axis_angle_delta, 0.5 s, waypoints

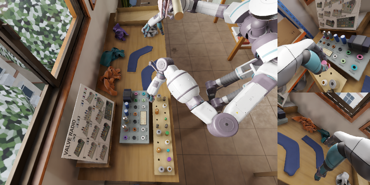R 708 -295 1052, 0 0 -100, 100 0 0, 119, tips 21 -14 152, 30 130 154, 6 130 155. L 763 233 958, -1 0 -100, -54 -84 0, 14, tips 22 -41 153, 34 -75 155, 9 -75 155. Base. Camera 817 735 1867, 4 -51 -86, -100 4 -7

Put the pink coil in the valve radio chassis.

right position: 0.0 0.0 0.0; rotation: 0.94 -0.24 0.23 0.1
left position: 10.1 -7.8 0.4; rotation: 0.01 -0.02 1.00 22.0; gripper: 0.0; thumb: 0.0 -1.2 -0.3; index: -0.1 0.4 -0.2; middle: 0.0 0.7 -0.3
base: 0.0 0.0 0.0
